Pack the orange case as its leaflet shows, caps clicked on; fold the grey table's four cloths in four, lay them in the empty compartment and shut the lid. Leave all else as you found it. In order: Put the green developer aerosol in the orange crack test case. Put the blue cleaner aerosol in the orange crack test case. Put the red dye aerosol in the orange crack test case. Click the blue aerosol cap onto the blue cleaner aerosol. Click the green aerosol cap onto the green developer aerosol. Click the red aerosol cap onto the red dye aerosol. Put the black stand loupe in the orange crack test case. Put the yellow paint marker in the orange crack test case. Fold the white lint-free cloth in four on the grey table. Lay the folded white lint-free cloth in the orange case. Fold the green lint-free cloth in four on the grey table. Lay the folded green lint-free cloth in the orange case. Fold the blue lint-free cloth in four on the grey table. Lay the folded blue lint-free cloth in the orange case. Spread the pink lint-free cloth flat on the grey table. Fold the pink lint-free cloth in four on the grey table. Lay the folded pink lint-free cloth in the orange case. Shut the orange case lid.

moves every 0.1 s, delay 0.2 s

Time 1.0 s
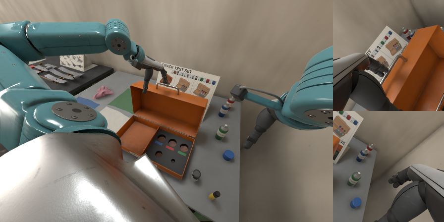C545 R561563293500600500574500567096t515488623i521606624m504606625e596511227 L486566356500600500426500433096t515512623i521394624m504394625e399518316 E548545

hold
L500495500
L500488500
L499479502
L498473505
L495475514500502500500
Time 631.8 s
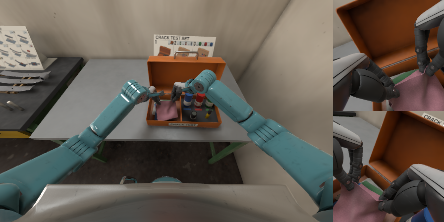C554 R508613352467594487476504597000t515538625i522549625m505548625e582583285 L487615348536593501514495401000t518460625i519447626m505452626e424594276 E500554

R498511509495500499500 L498511509495500499500
R498512508495500499500 L498511508495500499500
R499512508495500499500 L498511508495500499500
R499511508495500499500 L499511508495500499500
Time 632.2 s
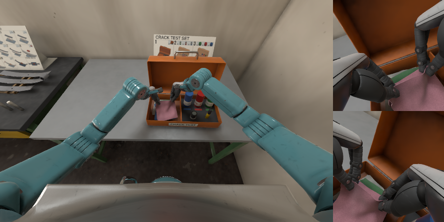C554 R507617356468593480475512596000t515538625i522549625m505548625e577581289 L486619352537593493514488402000t518459625i519447626m505452626e425593278 E500554

R499511507495500499500 L499510507495500499500
R499509506496500499500 L499508505496500499500
R499506504 L499506504
R499503502499500500500 L499503502
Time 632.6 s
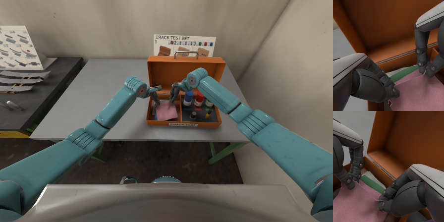C554 R506622359470591473476520595000t515538625i522549625m505548625e572579292 L486624355538591486513480403000t518459625i519447626m505452626e427591280 E500554

hold
hold
L500500500499500500500
hold
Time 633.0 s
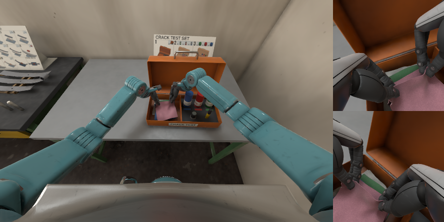C554 R506624360470591471475522594000t515538625i522549625m505548625e570578293 L486625356539591485513478403000t518459625i519447626m505452626e428591281 E500554

hold
hold
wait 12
R500501501 L500501502
R500501502499501500500 L499501503
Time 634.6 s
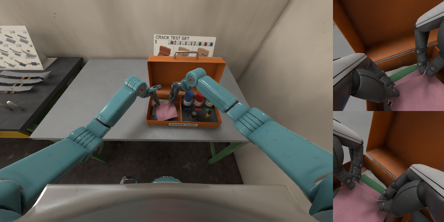C554 R506624360470591471476522594000t515538625i522549625m505548625e570578293 L486625356539591484513477404000t518459625i519447626m505452626e428591281 E500554

R500501502 L499501503499501500500
R500501502499501500500 L499502503
R500502502 L500502503
R500502503499501499500m500494497 L500502502499501500500t499478491
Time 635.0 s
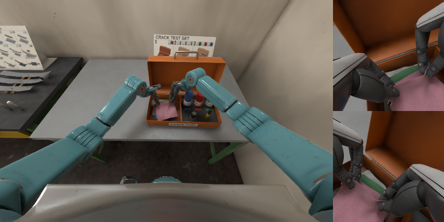C554 R506624360470590470476523594000t515538625i522549625m505548625e569578293 L485626357539591483513477404000t518459625i519447626m505452626e428590282 E500554

Rt502515494i498492496m500499498 Lt498485494i501509496m500502497
Rt501502498i499507501m499509500 Lt497500498i502497499m499491499
Rt500492499i500515501m499513500 Lt497511499i502487500m500487500
Rt501490500i500515500m500515501 Lt496513499i501490499m500486499
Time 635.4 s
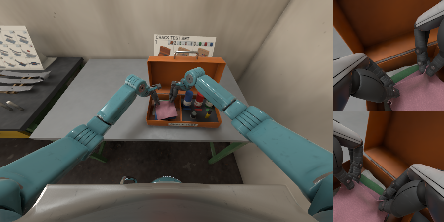C554 R506625361470590469478525594000t515539625i521550625m505549625e568577294 L485626358538591482512476404000t519459625i520446626m504450626e429590283 E500554

Rt500490501m500509501 Lm500490500
Ri500504499 Lt499505500m500496500
Rt500499500
R500499500i500499500
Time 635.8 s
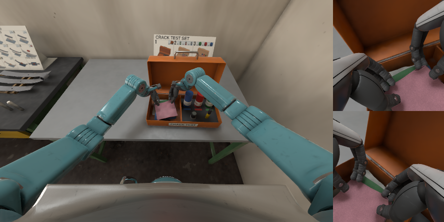C554 R506625361470590469478525594020t515530624i521565625m504564625e568577294 L485626358538591482512476404020t515471624i521436625m504435625e429590283 E500554

R500498500501500500500 L500498501t500499500i500501500
R500495501 L500495501
R500493501 L500492501501500500500
R499490501501500501500 L499491501
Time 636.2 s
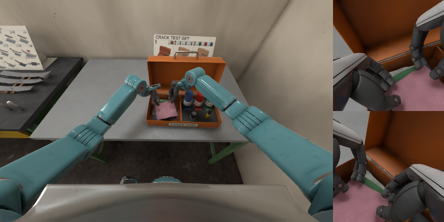C554 R506624361470591470478524595020t515529624i521564625m504564625e568577293 L485626358538591482512476404020t515471624i521436625m504436625e429589283 E500554

R499488500503500501500 L499489501502500500500
R500485498504501501500 L500486500503501500500
R501480495506501501500 L501481498505504501500
R502476491508501500500t500497500i500503500m500503500 L500476496507506502500t500504500i500496500m500497500
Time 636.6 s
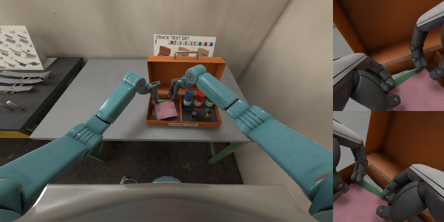C554 R506620362469591473478521595020t515529624i521564625m504564625e569577294 L485621358538591484512478403020t515471624i521436625m504436625e428589283 E500554

R505475486508502498500t500491500i500509500m500509500 L498474492508506503500t500509500i500491500m500491500
R508475481507503496500t500490500i500509500m500509500 L496474488508507504500t500510500i500490500m500491500e485496499
R510476477507503493500i500507500 L493475482507508507500
R512477475506503491500 L490474479506508509500t500503500
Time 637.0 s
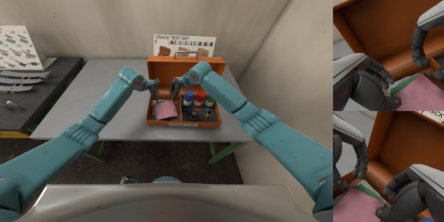C554 R507610358470594484480510598030t515524624i521570625m504570625e576578291 L484611356534594491505489401031t515476624i521430625m504430625e425588283 E500554

R512480475505504491500i500501500 L490477477505507510500m500499500
R511482477505504492500 L490479479504506510500
R509485482504503494500 L491483483503505508500
R507489487502502495500 L494487488502504506500
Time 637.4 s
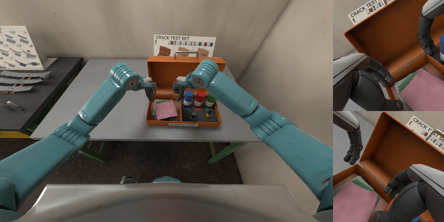C554 R513601348480598495487503599040t515519624i521574625m504574626e583578289 L480602348521598497495498400040t515481624i521426625m504426625e418587283 E500554

R504494493501501497500 L497493494
L499498498500501501500
hold
hold
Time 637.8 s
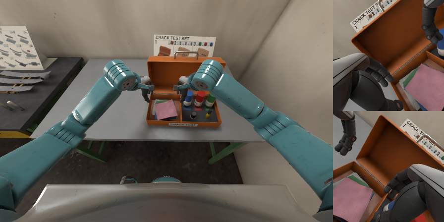C554 R515597343486599499490499599040t515519624i521574625m504574626e586577288 L478597343514599499490500400040t515481624i521425625m504426625e415585283 E500554

hold
R500494504501500499500t500502500i500499500m500499500e500494505 L497500499500501501500
R501488509502501499500t501509499i500495499m500497499e499490508 L493500497500503501500
R502481514503502498500t500503500i500498500m500499500 L488500496500504502500
R503476517504502497500t500509499i500494499m500496499 L485500494501505503500
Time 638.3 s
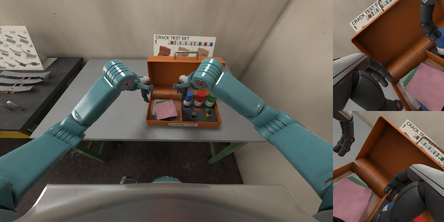C554 R515595344487599500490499599039t515520624i521574625m504574625e585576289 L477597343513599499489500401040t515481624i521425625m504426625e415585283 E500554

R504472519505503497500t499497500i500501500m500500501 L483500493501506504500
R504470521505503497500m500501500 L482500493501507504500
R504470522505503497500t500495501i500503501 L481499493501507504500
R504470522506503497500m500501500 L481500493500507503500
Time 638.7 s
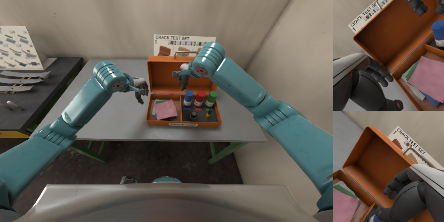C554 R517585352490599506493493600031t515525624i521570625m504571625e583570294 L470597340508600499481501402040t515481624i521425625m504426625e409584281 E500554

R504470522506503497500 L481501493500507504500
R503470522506503496500 L481500493501507504500
R504470523506503496500 L481500493501507503500
R504472524505503497500 L481502493501507502500
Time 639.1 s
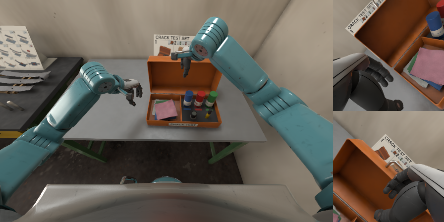C554 R519572362495599514497486599036t515521624i521572626m504573625e580563299 L462597337503600500471500404040t515481624i521425625m504426625e401582277 E500554

R504480527504503498500 L481503494501507500500
R504488530502502499500 L480504495501508499500
R505493532501502500500 L480505496501508499500
R505495532 L480505496501507499500
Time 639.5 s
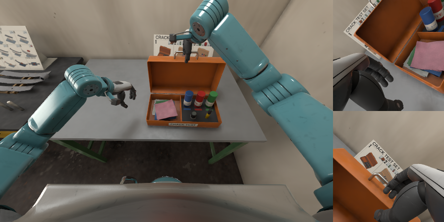C554 R520562373500598520500480598036t515521625i521572626m504573625e575554303 L454598335501600501461502408040t515481624i521425625m504426625e393580271 E500554

R505496532501502500500 L480504495501507499500
R504498531501502500500e486484505 L480504495501508500500
R503503525 L480505495501508500500
R502508518501501500500 L480505496501507499500
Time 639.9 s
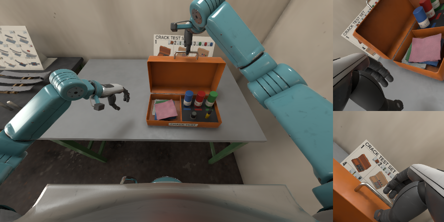C554 R522560386501598520503480598036t515521625i521572626m504573625e570549305 L445600333502600503451504413040t515481624i521425625m504426625e385577263 E500554

R501512510 L480505496501507499500
R501512506 L480504496501508499500
R501513503 L480504495501508499500
R500513502 L480505495501507499500
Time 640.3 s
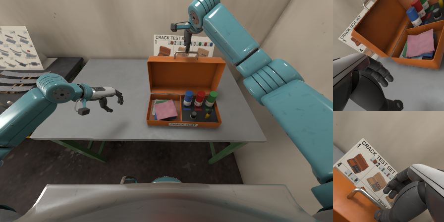C554 R523563393501598521504479598036t515521625i521572626m504573625e566546306 L437602331504600504441506419040t515481624i521425625m504426625e378573256 E500554

R500513502 L481505496501507499500
R500511503 L483504496501506499500
R500509502 L486503497501505500500
R500507501 L490502497501504500500
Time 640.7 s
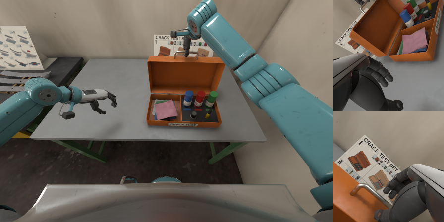C554 R523569394501598521504479598036t515521625i521572626m504573625e566549306 L429604329506600505433508426040t515481624i521425625m504426625e373568249 E500554

L494501499
hold
hold
hold
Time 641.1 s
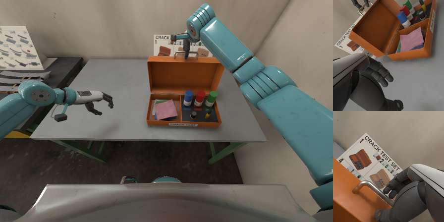C554 R523571395501598521504479598036t515521625i521572626m504573625e565550305 L425605328506600507430509429040t515481624i521425625m504426625e371565246 E500554

R500500501
R500501502t500504500i500497500m500497500
Rt500506500i500494500m500495500
Rm500495500
Rt500505500i500494500m500495500
Rt500505500i500494500m500495500
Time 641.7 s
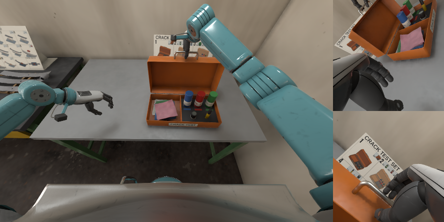C554 R523571395501598521504479598030t515525625i521570626m504570625e565550305 L425605328506600506430509429040t515481624i521425625m504426625e371565246 E500554

Ri500494500m500495500
Rt500504500i500494500m500495500
Rt500505500i500494500m500495500
Rt500505500i500494500m500494500
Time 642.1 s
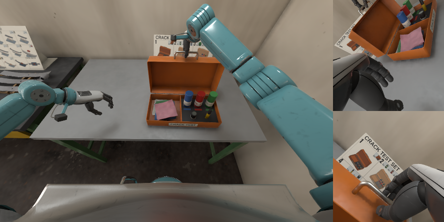C554 R523571395501598521504479598018t515530625i521562626m504564626e565550305 L425605328506600506430509429040t515481624i521425625m504426625e371565246 E500554

Rt500505500i500494500m500494500
Rt500505500i500493500m500494500
Rt500505500i500499499m500494500
Rt500505500m500497500
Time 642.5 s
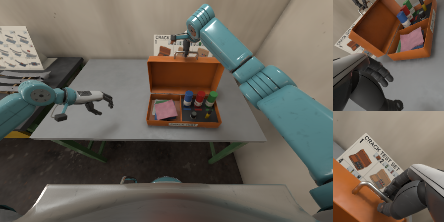C554 R523571395501598521504479598006t516536625i521556626m504557626e565550305 L425605328506600506430509429040t515481624i521425625m504426625e371565246 E500554

Rt500502499i500494498m500498499
Rt500506497i499490498m500497498
Rt501510495i499487496m500496497
Rt501513495i499487495m500496497
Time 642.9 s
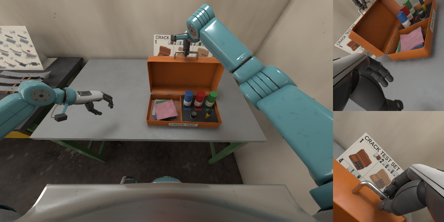C554 R523571395501598521504479598000t516540625i521556626m504554626e565550305 L425605328506600506430509429040t515481624i521425625m504426625e371565246 E500554

hold
R500498498i498490496m500498499
R499497495501500500500
R499496490502500500500 L500500499
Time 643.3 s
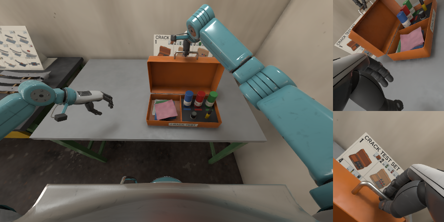C554 R523572395501598521504479598000t516540624i522552626m504552624e565550305 L425605328506600506430509429040t515481624i521425625m504426625e371565246 E500554

R500494486503500500500
R500494482504500500500
R499494478505500500500
R499494476505500500500
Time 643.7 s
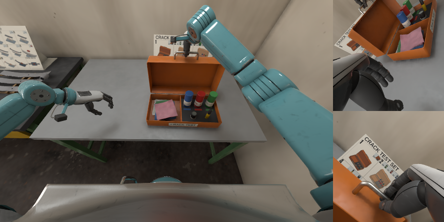C554 R523570392501597523504477597000t515540624i520552626m504552625e568553304 L425605328506600506430509429040t515481624i521425625m504426625e371565246 E500554

R499494475505500499500
R499495475505500499500e515506495
R499495475505500500500
R499496475504500500500
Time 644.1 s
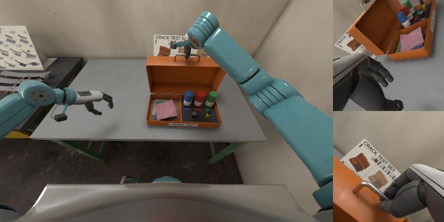C554 R523569383501595531504469595000t515540624i520552626m504552625e575558302 L425605328506600506430509429040t515481624i521425625m504426625e371565246 E500554

R499497475504500500500
R498498474505500499500
R499499474505500499500
R499499474505499500500
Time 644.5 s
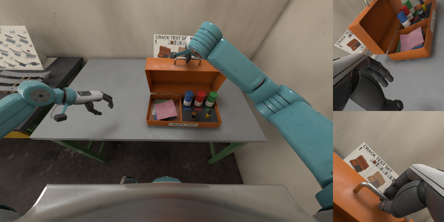C554 R522568373501593538504462593000t515539624i520552626m504552625e580561299 L425605328506600506430509429040t515481624i521425625m504426625e371565246 E500554

R499500475505500500500
R498501474505500500500
R498502474505500499500
R498503474505500499500e507507494
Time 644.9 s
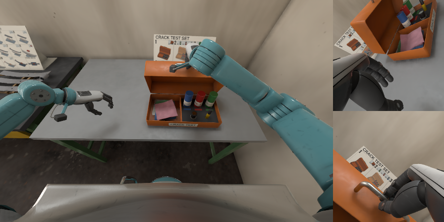C554 R522569363502589545504455589000t515539624i520552626m504552625e584566295 L425605328506600506430509429040t515481624i521425625m504426625e371565246 E500554

R498504475505500500500e507507493 Le499497501
R498505475505500500500e506508493
R498506475505500500500
R498507475505500499500
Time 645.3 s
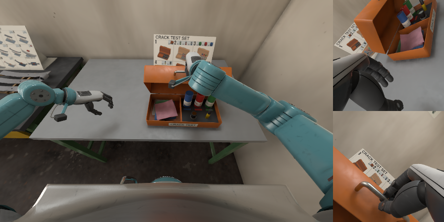C554 R522572353502585552504448585000t515538624i520552626m504552625e587570292 L425605328506600506430509429040t515481624i521425625m504426625e371564246 E500554

R498507475505500499500
R498509475505500500500
R498510476505500500500
R498511476505500499500
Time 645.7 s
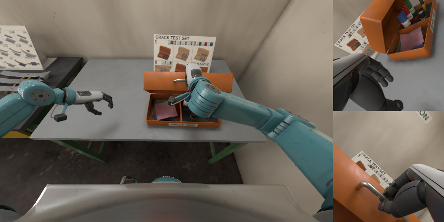C554 R521576344503581558504442581000t515538625i520552626m504552625e589575288 L425605328506600506430509429040t515481624i521425625m504426625e370564246 E500554

R498511477505500499500
R498512478505499500500t501515495i500491497m501498499e503509490
R498514478505499500500e503509490
R498515478505500499500e502511489
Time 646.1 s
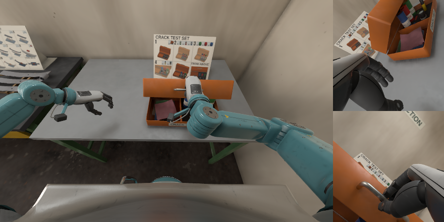C554 R521582336503576564504436576000t515538625i520552626m504553625e590580283 L425605328506600506430509429040t515481624i521425625m504426625e370564246 E500554

R498516479505500499500e500512488
R498517480505500500500e501511488
R498518480505500500500e501511488
R498519482505500499500e500513485
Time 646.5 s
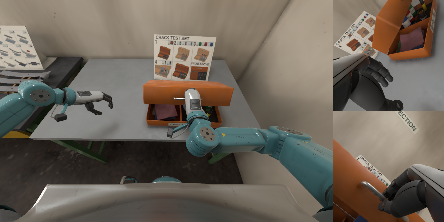C554 R521589329503571570503430571001t515538625i521553626m504554626e591584279 L425605328506600506430509429040t515481624i521425625m504426625e371564246 E500554

R497520482505499499500e500516480
R498521483505499499500e500516479
R498521484505500499500e499513483
R498521485504500499500e498509487
